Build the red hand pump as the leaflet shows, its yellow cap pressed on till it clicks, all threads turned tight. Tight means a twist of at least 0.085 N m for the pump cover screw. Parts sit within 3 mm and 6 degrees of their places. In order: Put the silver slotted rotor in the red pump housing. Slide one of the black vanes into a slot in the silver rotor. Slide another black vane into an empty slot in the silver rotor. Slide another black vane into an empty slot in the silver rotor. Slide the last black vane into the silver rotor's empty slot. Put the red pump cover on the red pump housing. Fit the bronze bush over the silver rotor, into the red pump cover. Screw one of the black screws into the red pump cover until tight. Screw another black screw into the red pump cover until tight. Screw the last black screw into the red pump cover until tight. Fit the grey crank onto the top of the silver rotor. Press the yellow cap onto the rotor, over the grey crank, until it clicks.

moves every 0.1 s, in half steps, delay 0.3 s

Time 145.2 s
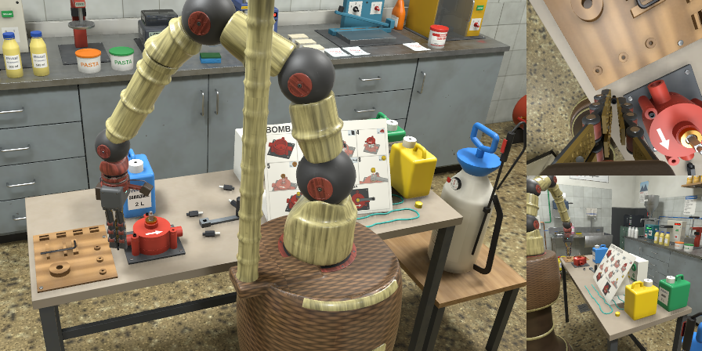C530 R420731559500600499497501600008e479577541

R548482536500412498500
R548484536502412500500
R549486539502412500500
R549488539502414500500
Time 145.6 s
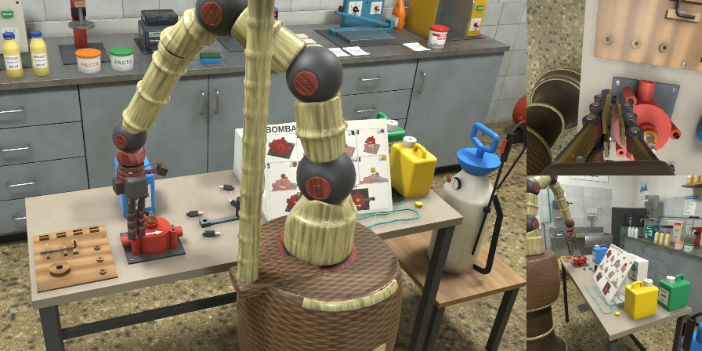C530 R429727567500600499441501581008e486573544

R547492538500414498500
R547496538500412498500
R547502538502412498500
R545508538502416500500
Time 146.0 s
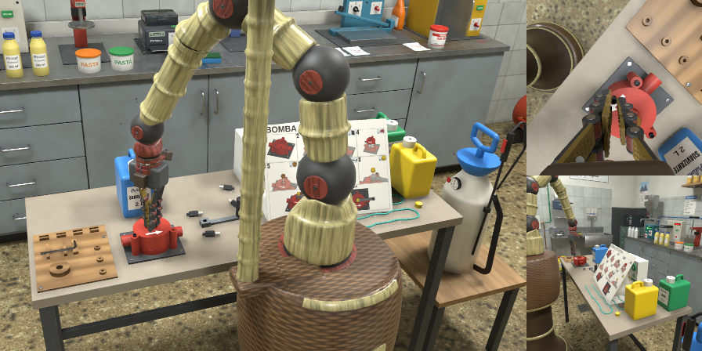C530 R438725575499600499406500533008e492570547

R539512530502430500500
R528510522500450500500
R516506511500472500500
R507500504
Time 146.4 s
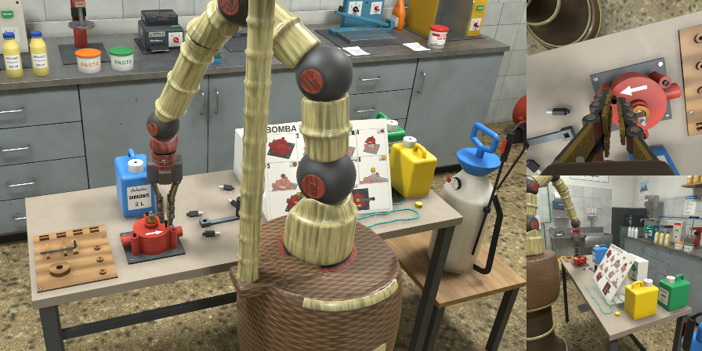C530 R447727582500600500403500475008e496569551

hold
hold
hold
R506500493
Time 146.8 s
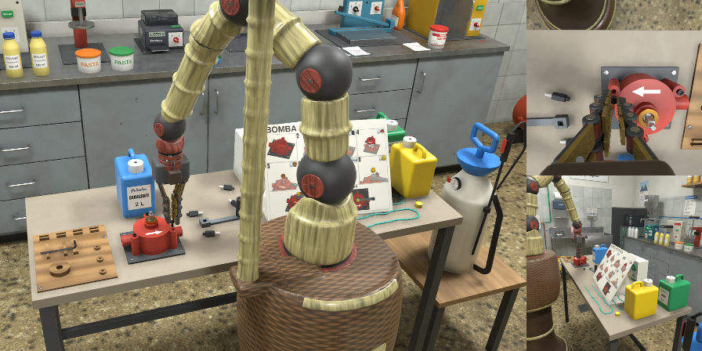C530 R450728585500600499409500459008e496570554

R506504489
R506510489502500500500
R503512496
R504510499
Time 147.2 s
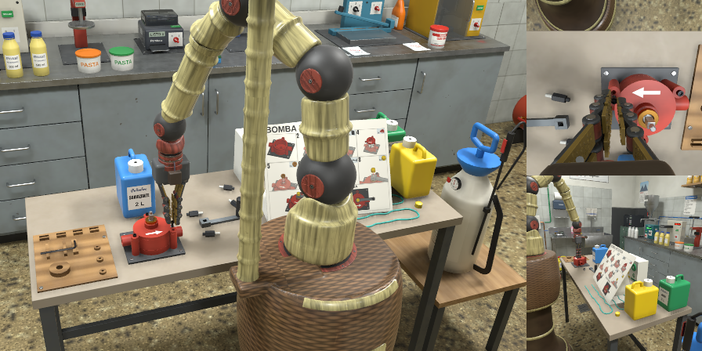C530 R450728584500600499409500459008e496570554

R502506500
R502504500
R502504498500500500500
hold
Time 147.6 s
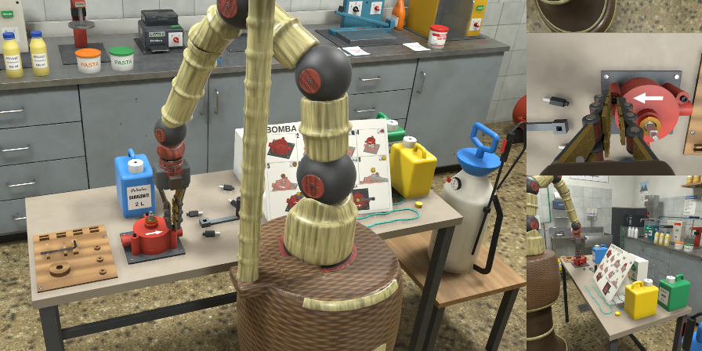C530 R450731583500600500409500459008e495571554

hold
R504498499500548500500
R508498500500598500500
R508498500500626500500
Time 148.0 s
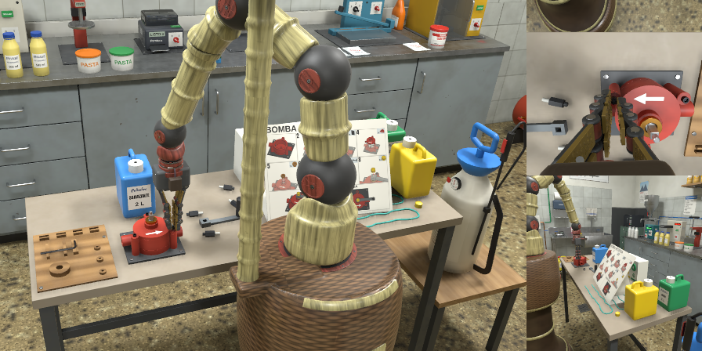C530 R450732583500600500409500459008e495572554

R509498498500626500500
R509498498500626500500
R509498496500626500500
R507498495500626500500
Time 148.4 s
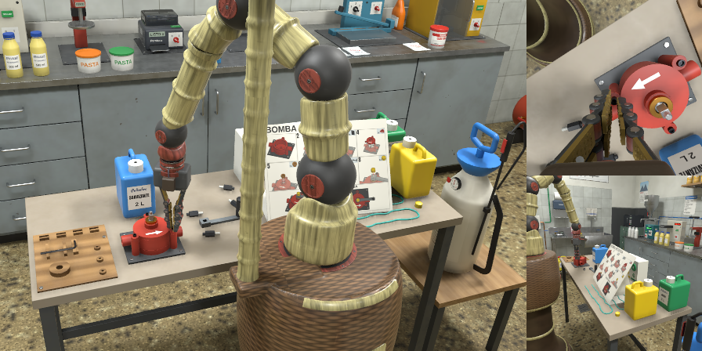C530 R451732583500600500402500521008e495572554

R507498493500626500500
R506498493500626500500
R506498493500626500500
R504498493500628500500
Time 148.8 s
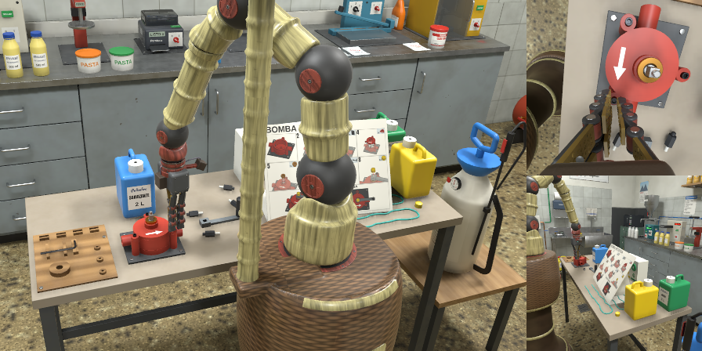C530 R452732583500600500453500588008e495572554

R504498493500628502500
R502498492500626502500
R501498494500626502500
R499498494498626500500
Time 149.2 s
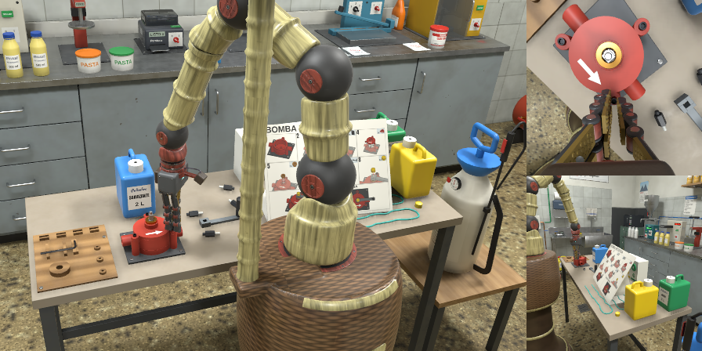C530 R452732582500600500538499593008e495572553

R499498496498626500500
R499498496500626500500
R498498498500628502500
R498498498500628502500
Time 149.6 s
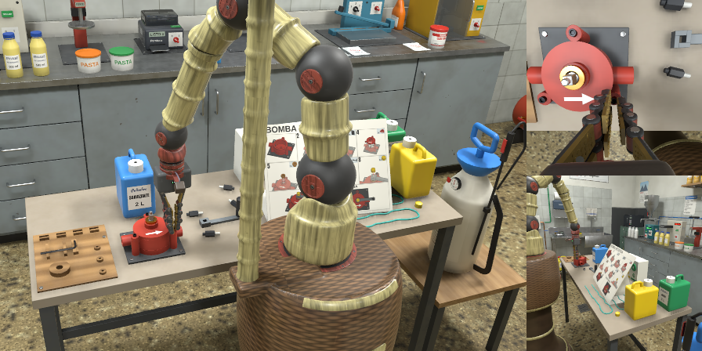C530 R451732581500600500595500531008e495572553

R498498500500626502500
R498498500500626500500
R500498502500626500500
R500498502500628500500
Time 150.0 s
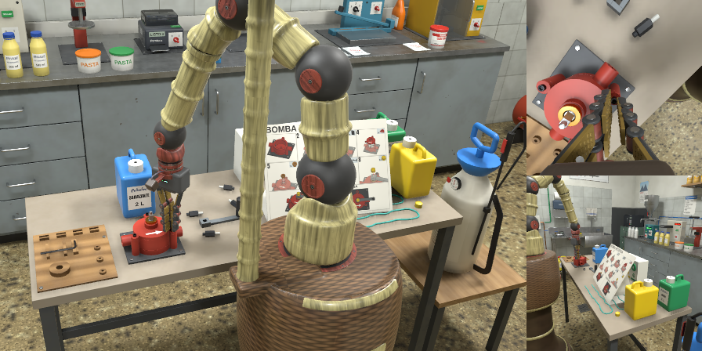C530 R450732581500600500590500456008e495572553

R502498502500620502510
R502498500500578500508
R502498498500532500500
R502498498500506500500
